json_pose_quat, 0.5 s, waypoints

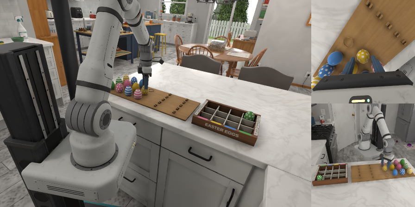R 138 500 67, 0 0 -100, 37 -93 0, 50. Base. Camera 322 -434 475, -11 87 -48, 99 15 6
{"arm": {"position": [0.138, 0.500, 0.067], "rotation": [0.002, 0.982, 0.190, -0.001], "gripper": 0.050}, "base": [0.000, 0.000, 0.000]}

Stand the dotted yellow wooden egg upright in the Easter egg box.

{"arm": {"position": [0.138, 0.500, 0.057], "rotation": [0.001, 0.982, 0.190, -0.001]}}
